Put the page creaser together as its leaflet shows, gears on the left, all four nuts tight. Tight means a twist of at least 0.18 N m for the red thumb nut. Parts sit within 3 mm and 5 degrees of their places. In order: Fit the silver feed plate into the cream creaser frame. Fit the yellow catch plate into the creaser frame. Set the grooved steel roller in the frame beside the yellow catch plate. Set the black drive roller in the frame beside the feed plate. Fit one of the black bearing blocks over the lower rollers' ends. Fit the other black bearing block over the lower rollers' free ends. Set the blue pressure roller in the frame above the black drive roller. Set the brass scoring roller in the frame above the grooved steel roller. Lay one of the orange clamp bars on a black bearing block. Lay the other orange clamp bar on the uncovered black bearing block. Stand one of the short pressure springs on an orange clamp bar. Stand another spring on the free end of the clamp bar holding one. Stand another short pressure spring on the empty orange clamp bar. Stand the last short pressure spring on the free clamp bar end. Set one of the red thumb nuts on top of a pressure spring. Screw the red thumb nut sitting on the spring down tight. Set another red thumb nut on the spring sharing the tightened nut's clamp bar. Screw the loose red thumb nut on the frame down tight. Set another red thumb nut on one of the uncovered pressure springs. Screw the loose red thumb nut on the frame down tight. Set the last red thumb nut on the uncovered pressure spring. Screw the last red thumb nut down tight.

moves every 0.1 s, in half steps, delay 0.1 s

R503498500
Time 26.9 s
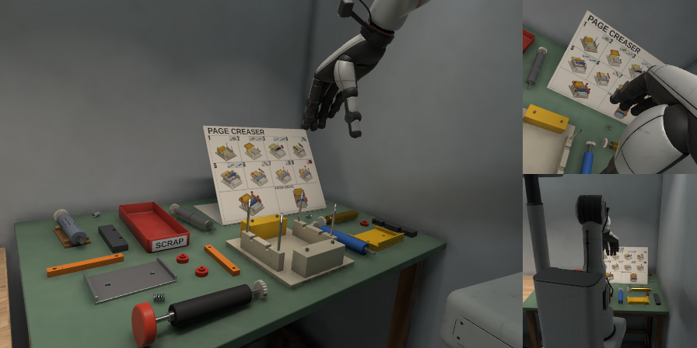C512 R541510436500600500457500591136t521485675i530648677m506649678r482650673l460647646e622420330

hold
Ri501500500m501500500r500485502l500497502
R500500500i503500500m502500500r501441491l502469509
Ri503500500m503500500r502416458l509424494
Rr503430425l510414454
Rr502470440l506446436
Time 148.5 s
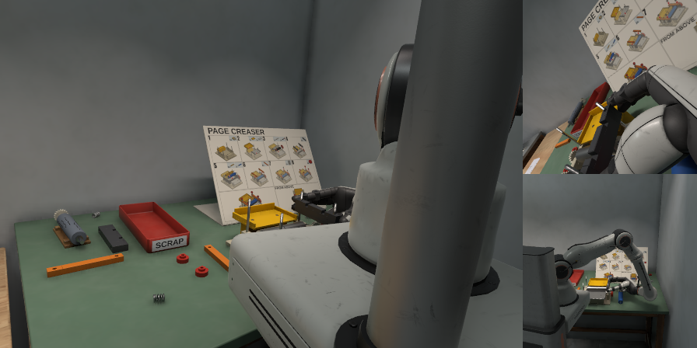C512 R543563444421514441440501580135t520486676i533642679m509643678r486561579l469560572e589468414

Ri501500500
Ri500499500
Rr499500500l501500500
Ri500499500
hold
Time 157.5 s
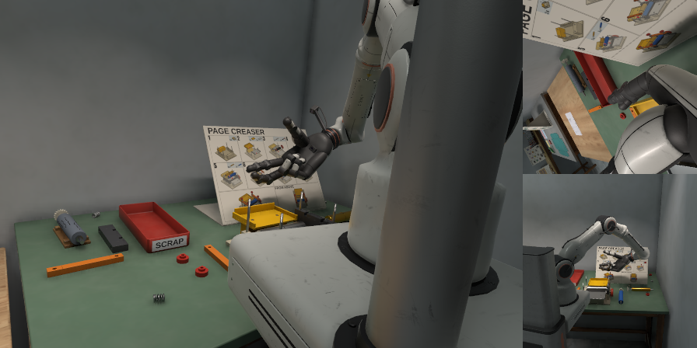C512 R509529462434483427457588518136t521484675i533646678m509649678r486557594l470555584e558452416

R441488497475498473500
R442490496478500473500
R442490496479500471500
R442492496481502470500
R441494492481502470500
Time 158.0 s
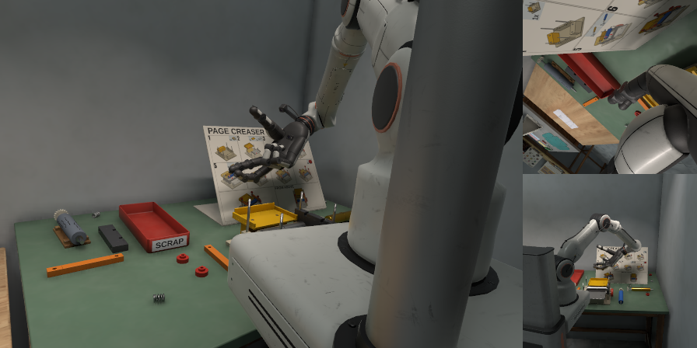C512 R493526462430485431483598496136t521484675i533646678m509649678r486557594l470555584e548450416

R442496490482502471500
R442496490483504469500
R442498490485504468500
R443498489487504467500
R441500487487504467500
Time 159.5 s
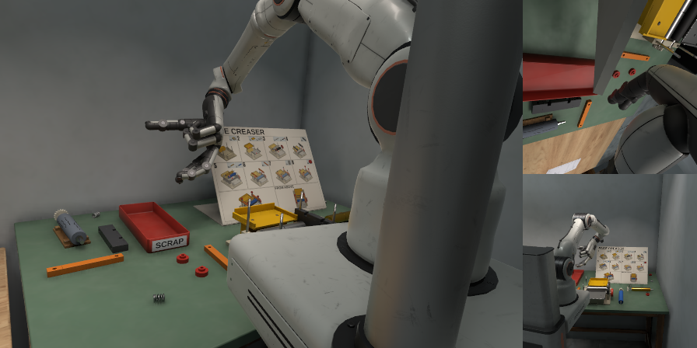C512 R445535453424537447562565456136t521484675i533646678m509649678r486557594l470555584e516451410

R457524477500514467500
R458526475500514467500
R461526475500514467500
R464528475500516467500
R468530475502516468500
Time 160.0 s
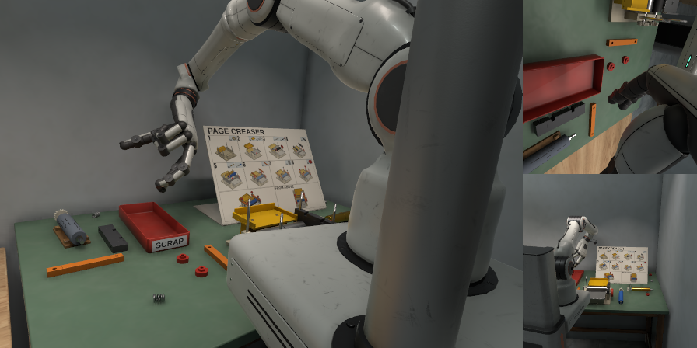C512 R434544448433560456573542446136t521484675i533646678m509649678r486557594l470555584e506455407

R470532474503516470500
R472536473505516468500
R475538473505516468500
R478538473505518468500
R482540471506518469500
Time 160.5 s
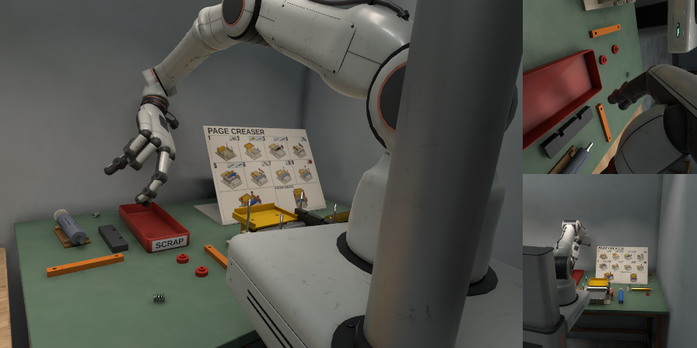C512 R426555441450580468574520436136t521484675i533646678m509649678r486557594l470555584e496463404

R485542471508518471500
R487544472508518471500
R491544473507516472500
R492542474507516475500
R496534479506514479500
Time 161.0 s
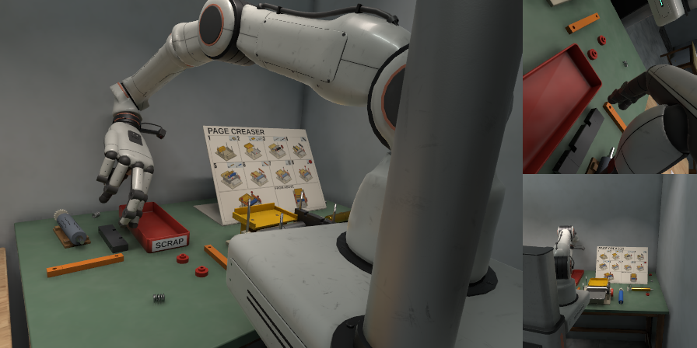C512 R423568434471594480565504424136t521484675i533646678m509649678r486557594l470555584e487472400

R499524484504510485500
R501512493502504494500
hold
hold
hold
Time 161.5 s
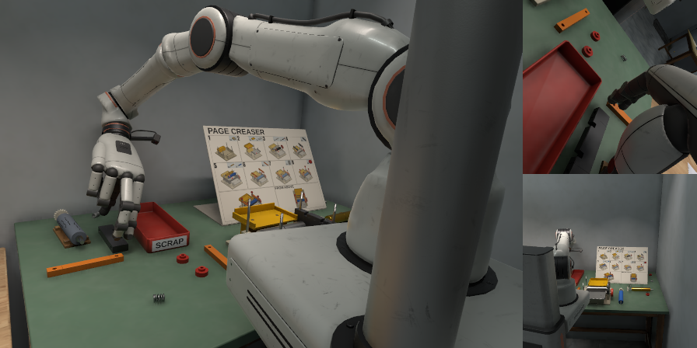C512 R422573432479597484561500421136t521484675i533646678m509649678r486557594l470555584e484477399

hold
R504498498
R506498499
hold
hold
hold
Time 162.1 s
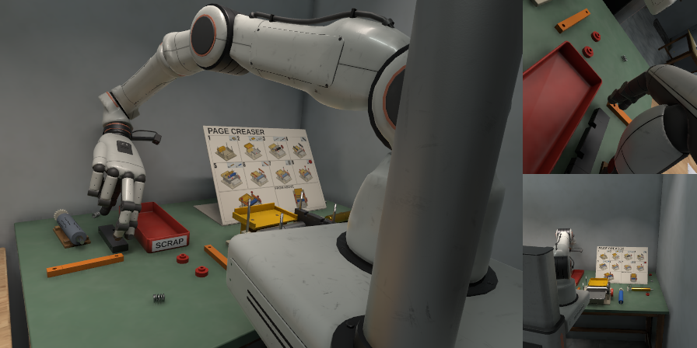C512 R423573432479596484561500421136t521484675i533646678m509649678r486557594l470555584e484476399

R503500500
R503504500
R501508498
R501510498
R501510498
R501508498
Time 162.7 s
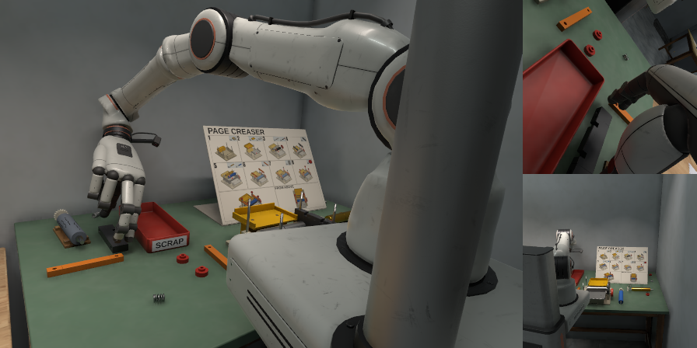C512 R423575432479596484561500421136t521484675i533646678m509649678r486557594l470555584e484478399

R501508498501500498500
R500508500
R500508500
R503510500
R503510500
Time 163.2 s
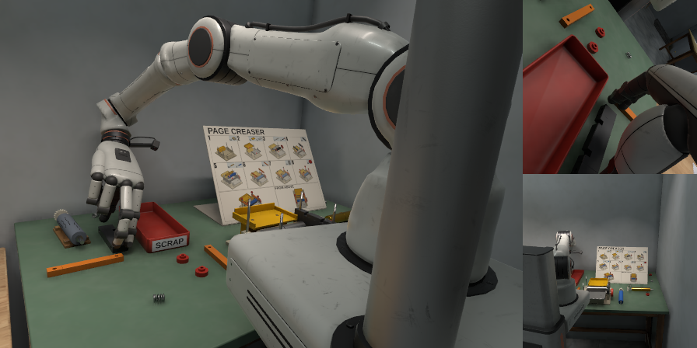C512 R422578432480597484561499421136t521484675i533646678m509649678r486557594l470555584e483481399

R503508500
hold
hold
hold
R501498498
R501500498
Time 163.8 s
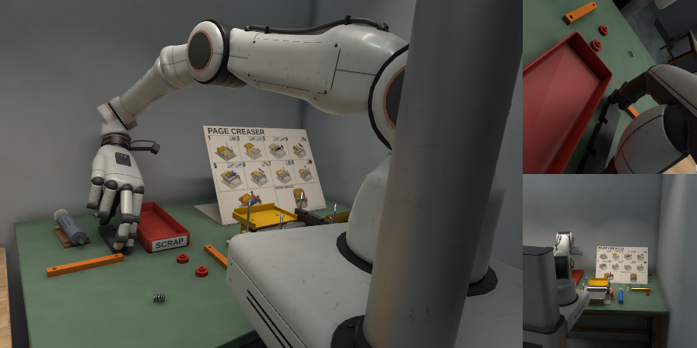C512 R422580432480597484561500421136t521484675i533646678m509649678r486557594l470555584e483482400

R503502500
R503502500
R503502500
Rt500501500i500499500m500498500
R504500498t500506501i500501500m500492500
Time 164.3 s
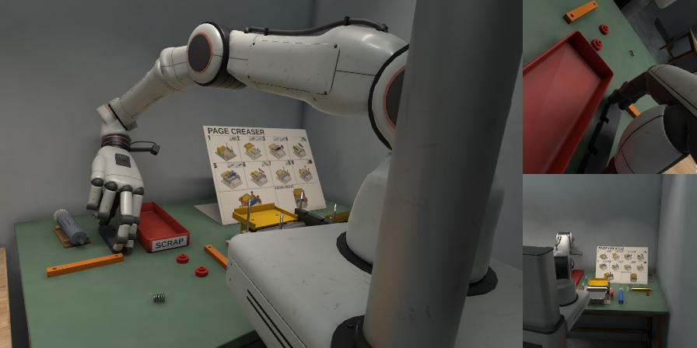C512 R422581432480597484561500421136t521484675i533646678m509649678r486557594l470555584e483483400

Rt500511501m500487500
Rt500511501m500487500
R501500498t500510503i500496501m500497501r500500499l500500499
Rt500525504i500487503m500490501r500500496l500501497
R501502498t501542503i499480504m500482501l501500496
